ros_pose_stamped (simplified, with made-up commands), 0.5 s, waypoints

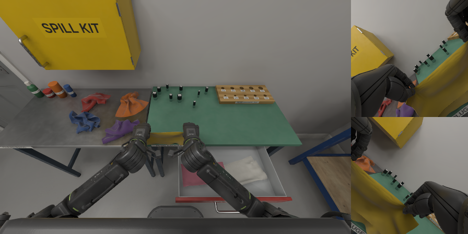R 445 -47 977, 43 0 -90, 90 0 43, 0, tips 12 33 106, 15 45 106, 2 43 107, -11 38 102, -24 40 92. L 444 123 975, 43 0 -90, -90 0 -43, 0, tips 13 -37 103, 17 -47 106, 3 -46 104, -11 -41 103, -23 -43 92. Base. Head 0 52. Camera 127 1 1497, 61 0 -79, 0 -100 0
right_pose: {position: {x: 0.4448, y: -0.0470, z: 0.9766}, orientation: {x: 0.688, y: 0.692, z: 0.156, w: 0.153}}
right_gripper: {position: 0.0000}
right_thumb: {thumb_x: 0.0116, thumb_y: 0.0330, thumb_z: 0.1060}
right_index: {index_x: 0.0155, index_y: 0.0445, index_z: 0.1061}
right_middle: {middle_x: 0.0022, middle_y: 0.0430, middle_z: 0.1067}
right_ring: {ring_x: -0.0106, ring_y: 0.0382, ring_z: 0.1025}
right_little: {little_x: -0.0235, little_y: 0.0400, little_z: 0.0917}
left_pose: {position: {x: 0.4444, y: 0.1228, z: 0.9748}, orientation: {x: -0.690, y: 0.690, z: -0.156, w: 0.155}}
left_gripper: {position: 0.0000}
left_thumb: {thumb_x: 0.0129, thumb_y: -0.0368, thumb_z: 0.1030}
left_index: {index_x: 0.0168, index_y: -0.0467, index_z: 0.1057}
left_middle: {middle_x: 0.0031, middle_y: -0.0459, middle_z: 0.1044}
left_ring: {ring_x: -0.0108, ring_y: -0.0405, ring_z: 0.1026}
left_little: {little_x: -0.0231, little_y: -0.0429, little_z: 0.0918}
base: {forward: 0.0000, left: 0.0000, turn_left: 0.000}
head: {pan: 0.000, tilt: 0.908}

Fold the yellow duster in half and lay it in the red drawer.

right_pose: {position: {x: 0.4178, y: -0.0812, z: 0.9715}, orientation: {x: 0.679, y: 0.693, z: 0.172, w: 0.170}}
right_thumb: {thumb_x: 0.0150, thumb_y: 0.0582, thumb_z: 0.0960}
right_index: {index_x: 0.0163, index_y: 0.0299, index_z: 0.1002}
right_middle: {middle_x: 0.0038, middle_y: 0.0347, middle_z: 0.1029}
right_ring: {ring_x: -0.0106, ring_y: 0.0384, ring_z: 0.1025}
left_pose: {position: {x: 0.4176, y: 0.0884, z: 0.9696}, orientation: {x: -0.681, y: 0.692, z: -0.173, w: 0.169}}
left_thumb: {thumb_x: 0.0148, thumb_y: -0.0492, thumb_z: 0.0978}
left_index: {index_x: 0.0165, index_y: -0.0350, index_z: 0.1008}
left_middle: {middle_x: 0.0038, middle_y: -0.0424, middle_z: 0.1025}
left_ring: {ring_x: -0.0108, ring_y: -0.0413, ring_z: 0.1026}
left_little: {little_x: -0.0232, little_y: -0.0434, little_z: 0.0917}
base: {forward: 0.0000, left: -0.0001, turn_left: 0.000}
head: {pan: -0.002, tilt: 0.908}
